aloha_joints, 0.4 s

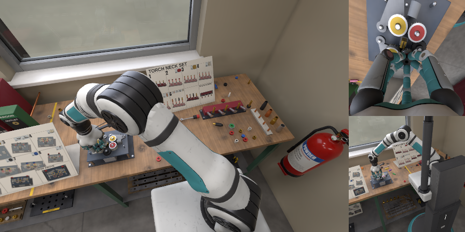R joints -48 43 88 0 48 -96, 460 450 969, 0 0 -100, -81 58 0, 19, tips 0 -18 146, 16 -5 146, 10 13 146, -10 14 146, -17 -5 146. Torso joints 763. Base. Camera 15 173 1701, 59 -14 -80, -23 -97 0
[-0.842, 0.752, 1.544, 0.003, 0.838, -1.682, 0.12, 0.000, -0.018, 0.146, 0.016, -0.005, 0.146, 0.010, 0.013, 0.146, -0.010, 0.014, 0.146, -0.017, -0.005, 0.146, 0.763, 0.000, 0.000, 0.000]

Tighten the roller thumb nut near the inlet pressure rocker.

[-0.844, 0.753, 1.541, -0.001, 0.844, -1.062, 0.02, 0.000, -0.003, 0.138, -0.004, 0.001, 0.133, -0.003, -0.003, 0.134, 0.003, -0.003, 0.133, 0.004, 0.001, 0.133, 0.763, 0.000, 0.000, 0.000]
